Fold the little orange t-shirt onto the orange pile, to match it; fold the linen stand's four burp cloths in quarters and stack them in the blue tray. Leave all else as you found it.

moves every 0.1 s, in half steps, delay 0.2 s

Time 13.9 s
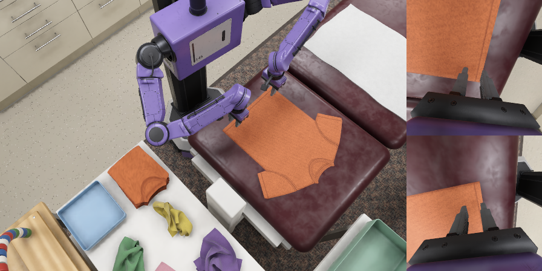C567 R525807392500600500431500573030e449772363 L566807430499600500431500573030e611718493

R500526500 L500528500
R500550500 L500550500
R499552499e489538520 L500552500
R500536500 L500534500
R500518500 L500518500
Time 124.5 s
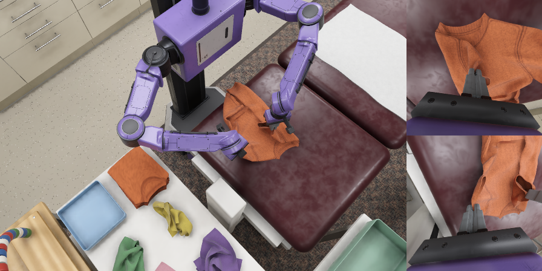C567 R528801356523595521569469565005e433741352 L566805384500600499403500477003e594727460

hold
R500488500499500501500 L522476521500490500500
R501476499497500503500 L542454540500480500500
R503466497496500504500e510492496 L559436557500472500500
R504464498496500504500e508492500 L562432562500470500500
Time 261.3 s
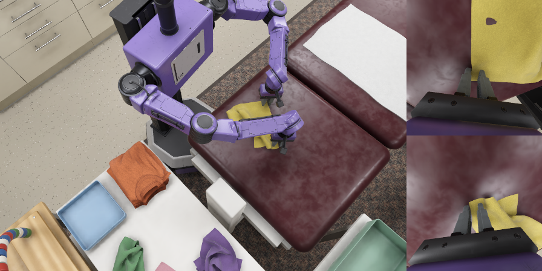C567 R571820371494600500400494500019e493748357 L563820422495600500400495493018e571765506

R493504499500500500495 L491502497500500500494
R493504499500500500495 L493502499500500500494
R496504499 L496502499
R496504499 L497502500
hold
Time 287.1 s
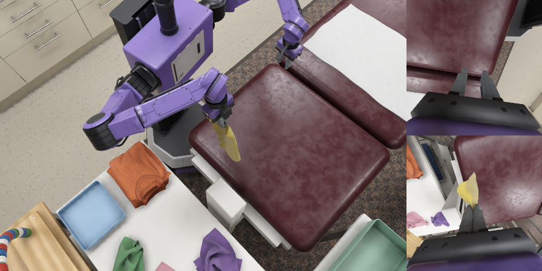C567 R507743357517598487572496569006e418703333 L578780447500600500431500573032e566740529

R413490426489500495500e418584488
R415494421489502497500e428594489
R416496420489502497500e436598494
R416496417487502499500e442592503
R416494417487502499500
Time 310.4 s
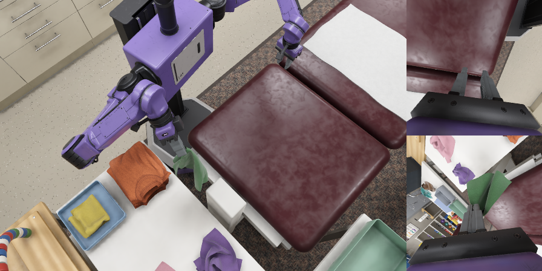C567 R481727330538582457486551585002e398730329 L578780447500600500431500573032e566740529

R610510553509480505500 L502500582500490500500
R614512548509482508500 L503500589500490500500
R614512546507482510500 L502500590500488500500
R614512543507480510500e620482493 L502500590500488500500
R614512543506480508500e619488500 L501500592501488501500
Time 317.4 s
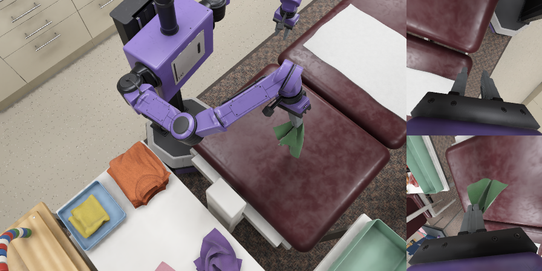C567 R572737356532591476438540568002e482723346 L580780486500600499420500560032e536738557

hold
hold
hold
hold
hold
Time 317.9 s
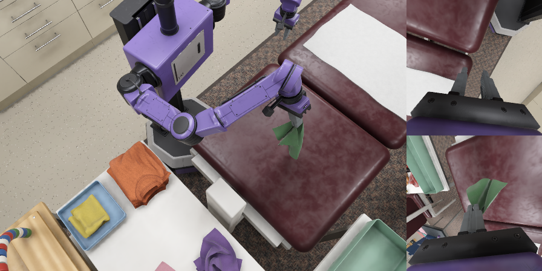C567 R572737356532591476438540568002e482723346 L580780486500600499420500560032e536738557

hold
hold
hold
hold
hold
hold
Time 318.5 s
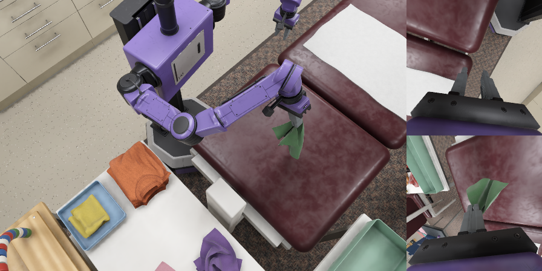C567 R572737356532591476438540568002e482723346 L580780486500600499420500560032e536738557

hold
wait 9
R494502497496486504500
R489504495492472509500
R484504493489462514500
R483504492488460516500e496512493
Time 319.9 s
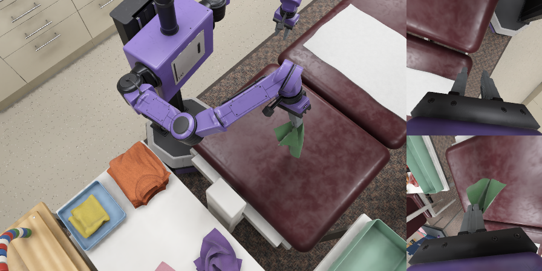C567 R572738355532592476435540565002e482723345 L580780486500600499420500560032e536738557

R483506492488460516500
R484508493488460516500
R483506492489460514500
R483504492488460516500
R481504491489460517500e498512496
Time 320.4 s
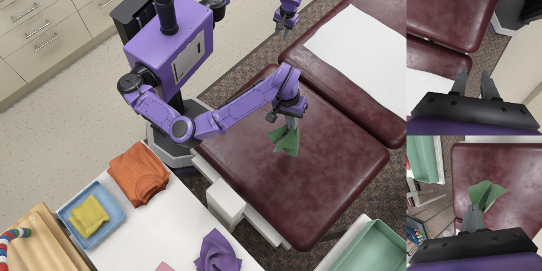C567 R568739354529593477415536539002e481725343 L580780486500600499420500560032e536738557

R483510495489462517500e498514496
R489528514493470513500
R494548536496482510500
R494564552499492510500
R494570558499496510500e509526505
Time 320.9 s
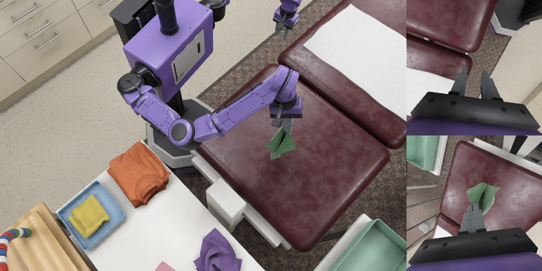C567 R565742354525594477405528512002e480728342 L580780486500600499420500560032e536738557

R494570561499496510500e511530508
R496570560499496510500e516532512
R494570558500494508500
R494570558500494508500
R494570558500496508500
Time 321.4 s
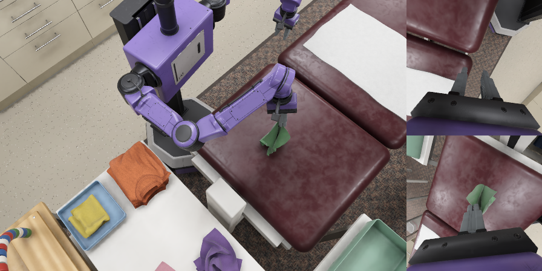C567 R564756366519595477403521508002e483734344 L580780486500600499420500560032e536738557

R496570560499496510500e520528522
R496570560500496511500e522532524
R496570560499494510500
R494570558500494508500 L500500500
R494570558500494508500
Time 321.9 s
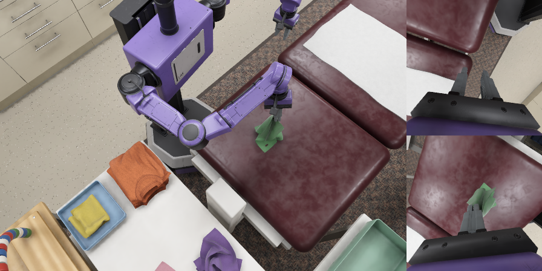C567 R563772379513597477401514505002e487740349 L580780486500600500420500560032e536738557

R494568561502498507500e520532531
R497564564502498507500e521536536
R499562565503500506500
R499558565503500506500
R496560565503500506500
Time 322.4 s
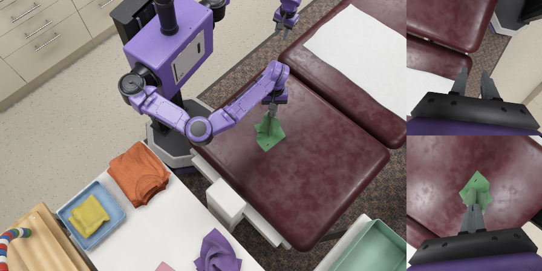C567 R562786392508597478400509502002e492747355 L580780486500600500420500560032e536737557

R496560565503500506500e516532541
R497560567504500504500e517534543
R499560565504500504500e515534545
R499558565503500506500e512532548
R496560565503500506500e512532551
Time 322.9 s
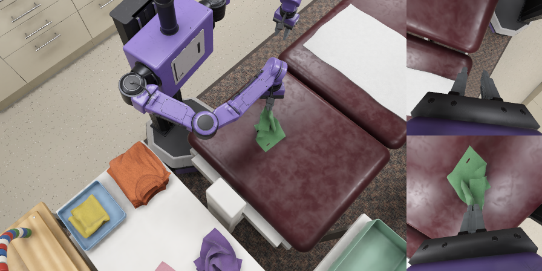C567 R562799406504598480400504502002e496753365 L580780486500600500420500560032e536738557

R496560565503500506500e510528551
R497556561e510526551
R498540542503500503500e505518535
Re502512518
hold
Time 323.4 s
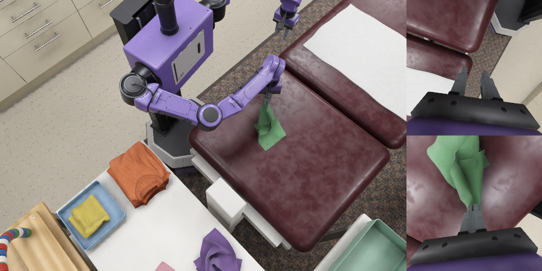C567 R562812420500598482400500503002e498759375 L580780486500600500420500560032e536738557

hold
hold
hold
R500498500500500500528
R500492500500500500533
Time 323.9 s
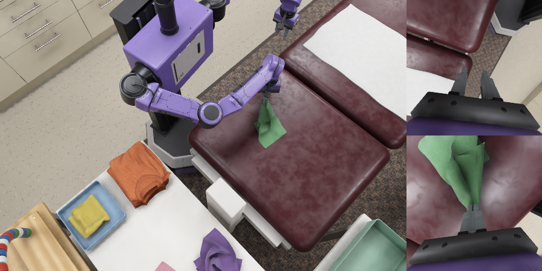C567 R562814421499599483400500503002e498760376 L580780486500600500420500560032e536738557

R499470499503500500500
R497446497507500498505
R494430494511500500500e499472472
R491426489511502500510e496474469
R485436461511504500500e488482449
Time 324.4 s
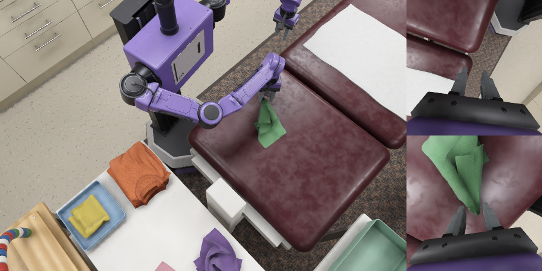C567 R561808421500599485400500503040e498756373 L580780486500600499420500560032e536738557

R479450427508506500510e471486423
R472460399510506501500e460492406
R468464389510506501510e453492405
R468464386510508501500e447488408
R468464389507508501510e444488416
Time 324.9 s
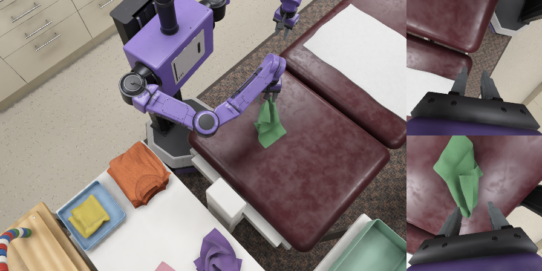C567 R557796409500600493400501506070e492753357 L580780486500600499420500560032e536738557

R469464388507508501500e443486423
R471466395507506501500e445488433
R479476424e458492454
hold
hold
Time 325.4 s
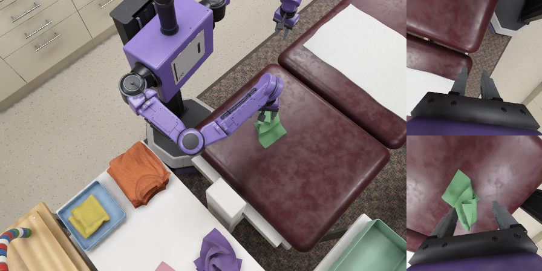C567 R551788386500600499401500511080e480751342 L580780486500600499420500560032e536738557

hold
hold
hold
hold
hold
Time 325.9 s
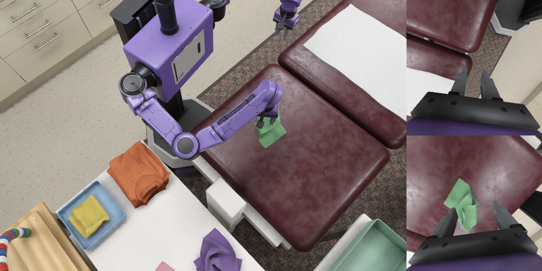C567 R550787383500600500401500511080e479751341 L580780486500600499420500560032e536738557

R500500500
hold
R501502499500502500492
R505514491500514500500
R512530484501528501492
R518544478501540501500
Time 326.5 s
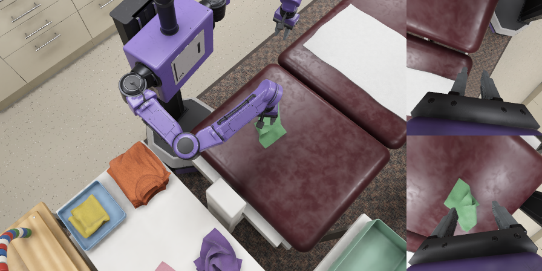C567 R550787383500600500401500512072e480751341 L580780486500600499420500560032e536738557

R521548475501544501492e499522504
R521548475500544500500e499522504
R519548474500544500492e500522506
R518548476500546500500e500520506
R519548477501546501493
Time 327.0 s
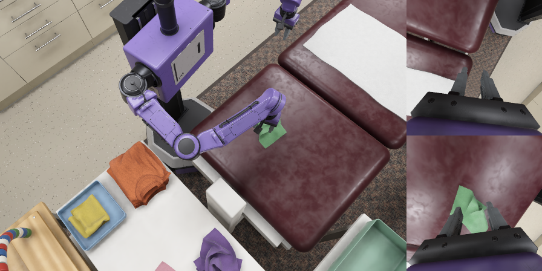C567 R554796378499600501408499540048e480755342 L580780486500600500420500560032e536738557

R521548475500544500500
R521548475500544500491
R521548475500544500500e506518511
R519546477500544500500e503520511
R514534483500532500500
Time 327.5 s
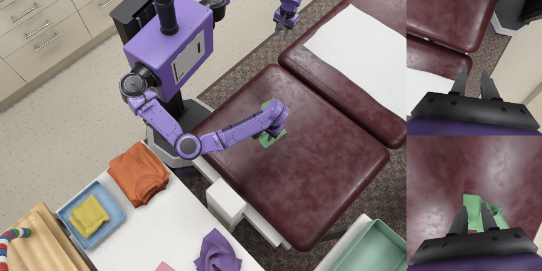C567 R558807373498600501427498568032e480758344 L580780486500600499420500560032e536738557

R507518490
hold
hold
hold
R501514501
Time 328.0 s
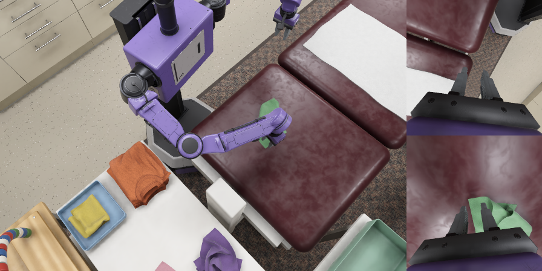C567 R560812370498600502440497580032e481760345 L580780486500600499420500560032e536738557

R503528500
R504540501
R504542501
R501530501
R499516504501500499494
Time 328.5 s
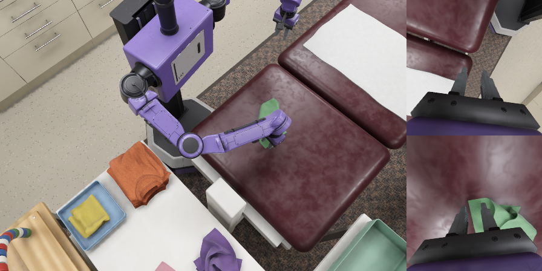C567 R561818370498600502439497580032e481762346 L580780486500600499420500560032e536738557

R497504506
R494502506500500500489
R494502506
R494502506500500500492
R494502506
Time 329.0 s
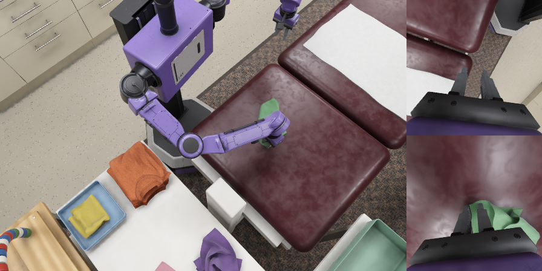C567 R560820371498600502439497579019e481763346 L579780486500600499420500560032e536738557

R494502506500500500495e497508500
R496502504500500500495
R497504503500500500495
hold
hold
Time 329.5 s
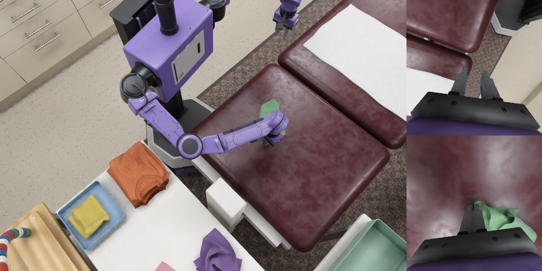C567 R560820372499600502439497580002e480763346 L579780486500600499420500560032e536738557

hold
R500484503497498500500
R502464504497496500500
R504444507496494499500e508472497
R504436507497494497500e507472496
R509428511497488492500e506472494
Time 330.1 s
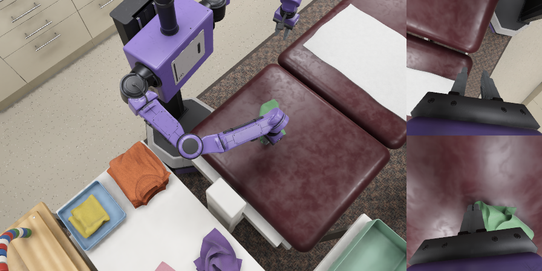C567 R560815373499600501438499578002e481761345 L580780486500600500420500560032e536738557

R514418511497484489500e506468494
R519412515495480485500e506464494
R520408517495478485500e506466497
R520406517495478482500e504466496
R520406517497478483500e508464500
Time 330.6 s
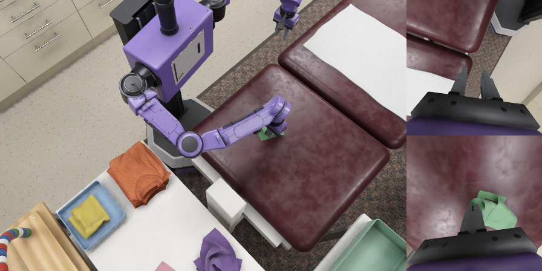C567 R563798375508600498430507571002e482754344 L580780486500600500420500560032e536738557

R522406515497478483500e506464500
R520408517497478483500e510464504
R522406518495478482500e507466504
R522406515495478482500e509464505
R527404506493476482500e513462510
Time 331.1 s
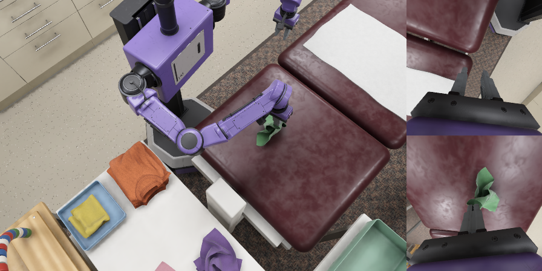C567 R567778379521598498421518558002e483746344 L580780486500600500420500560032e536738557

R535402498490474482500e516462515 Le501502499
R539400493487474482500e519460521
R542398491487474482500e513462521
R539400491485474481500e515462522 Le500498500
R539400491487472479500e515464522
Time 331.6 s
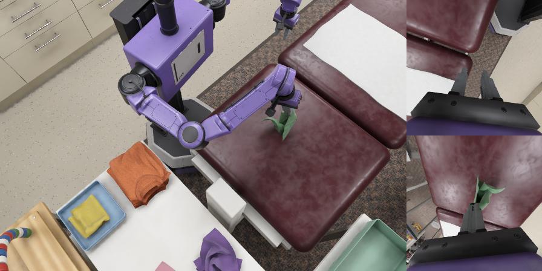C567 R575756379533594496414532541002e487738348 L580780486500600500420500560032e536737557

R541396492487472479500e516460527
R541398492488472480500e516458529
R539398491485474481500e512460531
R538404492487476482500e508452530
R527432495491482486500
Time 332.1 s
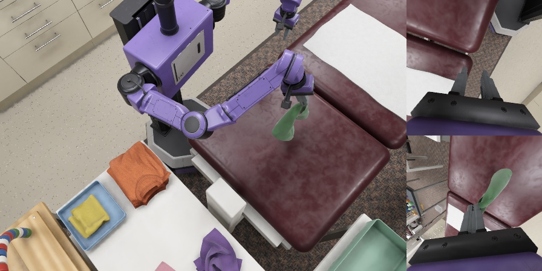C567 R583735377547588495414547519002e490729354 L580780486500600500420500560032e536737557

R514462497
R504488498
hold
hold
hold
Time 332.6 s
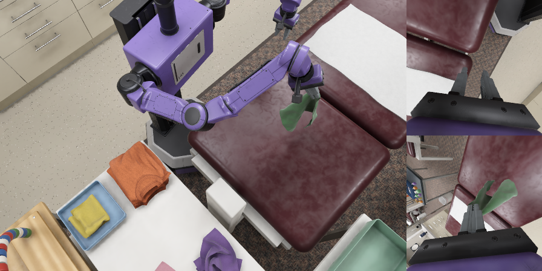C567 R587726376552585496416553510002e491724356 L580780486500600500420500560032e536737557

hold
hold
hold
hold
hold
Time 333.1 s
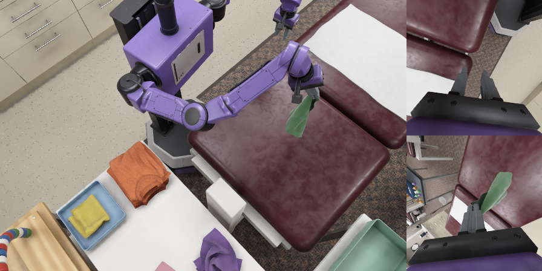C567 R587726376552585496416553510002e491724356 L580780486500600499420500560032e536737557

hold
hold
hold
hold
hold
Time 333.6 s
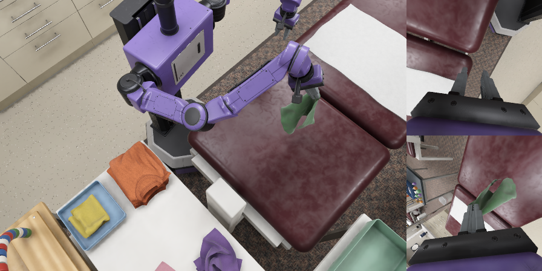C567 R587726376552585496416553510002e491724356 L580780486500600499420500560032e536737557

hold
hold
hold
hold
hold
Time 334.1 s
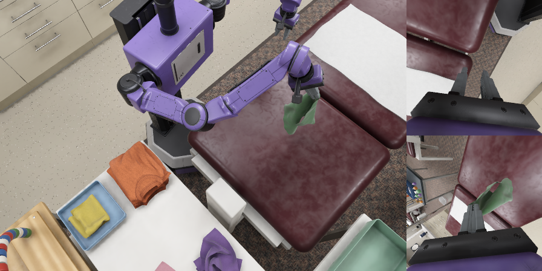C567 R587726376552585496416553510002e491724356 L580780486500600499420500560032e536737557

hold
hold
hold
hold
hold
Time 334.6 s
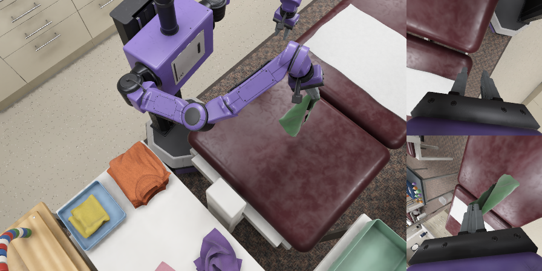C567 R587726376552585496416553510002e491724356 L580780486500600499420500560032e536737557

hold
hold
hold
hold
hold
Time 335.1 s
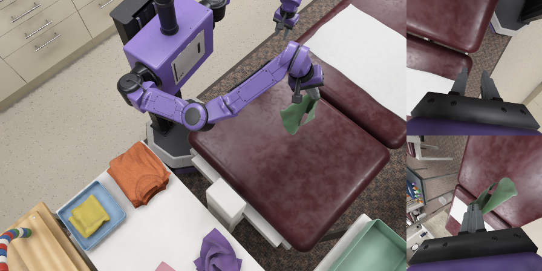C567 R587726376552585496416553510002e491724356 L580780486500600499420500560032e536737557

hold
hold
hold
hold
hold
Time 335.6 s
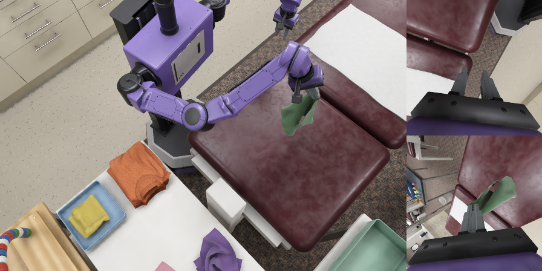C567 R587726376552585496416553510002e491724356 L580780486500600499420500560032e536737557

hold
hold
hold
hold
hold
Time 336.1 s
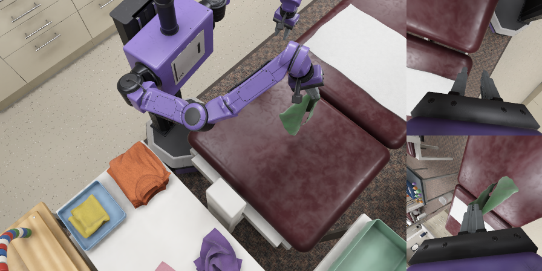C567 R587726376552585496416553510002e491724356 L580780486500600499420500560032e536737557

hold
hold
hold
hold
hold
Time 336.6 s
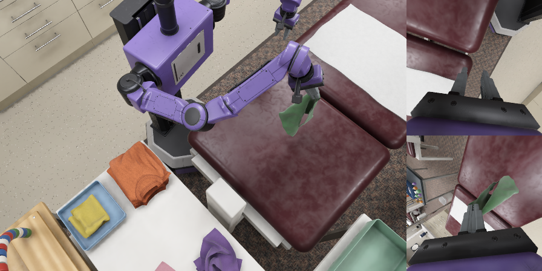C567 R587726376552585496416553510002e491724356 L580780486500600499420500560032e536737557

hold
hold
hold
hold
hold
